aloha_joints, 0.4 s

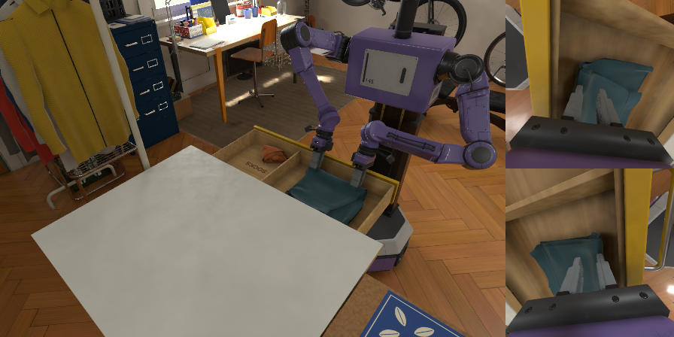R joints 116 9 25 130 -126 -48 63, 370 -135 750, 35 0 -94, -94 1 -35, 27. L joints 30 33 108 122 -18 113 128, 374 57 750, 34 0 -94, 94 0 34, 27. Torso joints 726. Base. Camera 1336 416 1567, -58 -55 -60, -66 75 -5
[0.530, 0.574, 1.882, 2.126, -0.308, 1.976, 2.231, 0.29, 2.029, 0.159, 0.436, 2.267, -2.201, -0.839, 1.101, 0.29, 0.726, 0.000, 0.000, 0.000]

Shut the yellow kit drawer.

[0.651, 0.594, 1.853, 2.282, -0.313, 2.194, 2.202, 0.29, 2.239, 0.179, 0.478, 2.437, -2.075, -0.821, 1.065, 0.29, 0.726, 0.000, 0.000, 0.000]
